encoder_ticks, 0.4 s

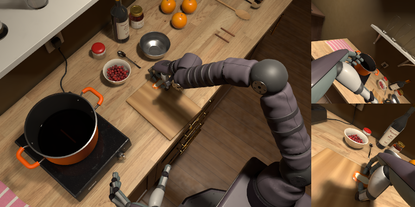R joints -17 38 -24 106 -18 1 23, 671 -247 11, 1 14 -99, 99 -11 0, 15, tips 16 19 122, 16 62 123, 7 36 69, -9 34 61, -23 34 54. L joints 22 -51 30 138 20 23 65, 404 174 406, 64 -67 -38, -66 -73 16, 114, tips 15 24 137, 21 -109 141, 4 -109 141, -13 -110 136, -28 -111 118. Torso joints 535. Camera 272 324 1190, 26 -37 -89, -78 -63 3
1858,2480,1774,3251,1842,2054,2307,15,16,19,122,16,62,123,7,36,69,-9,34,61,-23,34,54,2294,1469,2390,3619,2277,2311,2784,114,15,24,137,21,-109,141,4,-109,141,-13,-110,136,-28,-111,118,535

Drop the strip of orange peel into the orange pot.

1776,2423,1738,3248,1850,2136,2325,0,15,22,121,16,56,122,7,36,69,-9,34,61,-23,34,54,2294,1469,2390,3619,2277,2311,2784,114,15,24,137,21,-109,141,4,-109,141,-13,-110,136,-28,-111,118,535
